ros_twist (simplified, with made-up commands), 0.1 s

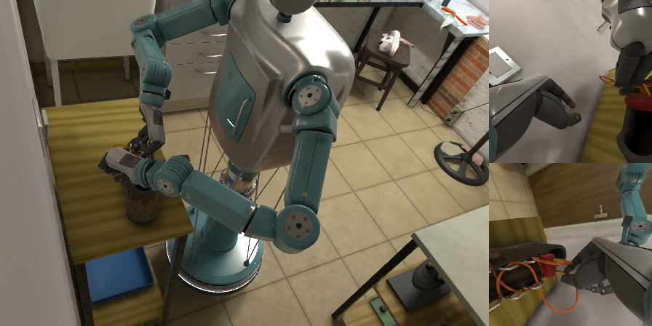R 416 78 187, 55 10 -83, -24 97 -4, 0, tips 14 37 124, 16 54 126, 6 45 63. L 493 147 207, 22 -32 -92, -66 65 -39, 6, tips 15 -32 124, 15 -62 126, 7 -43 74. Base. Camera 604 781 1010, -42 -54 -73, -89 38 23

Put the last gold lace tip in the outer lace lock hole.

right_twist: {linear: {x: 0.000, y: 0.000, z: 0.000}, angular: {x: 0.00, y: 0.00, z: 0.00}}
right_gripper: {position: 0.000}
right_thumb: {thumb_x: -0.010, thumb_y: -0.070, thumb_z: 0.020}
right_index: {index_x: -0.010, index_y: 0.080, index_z: 0.020}
right_middle: {middle_x: 0.000, middle_y: 0.003, middle_z: 0.028}
left_twist: {linear: {x: 0.000, y: 0.000, z: 0.000}, angular: {x: 0.00, y: 0.00, z: 0.00}}
left_gripper: {position: 0.007}
left_thumb: {thumb_x: 0.000, thumb_y: 0.000, thumb_z: 0.000}
left_index: {index_x: 0.000, index_y: 0.000, index_z: 0.000}
left_middle: {middle_x: 0.000, middle_y: 0.000, middle_z: 0.000}
cmd_vel: {linear: {x: 0.000, y: 0.000}, angular: {z: 0.00}}
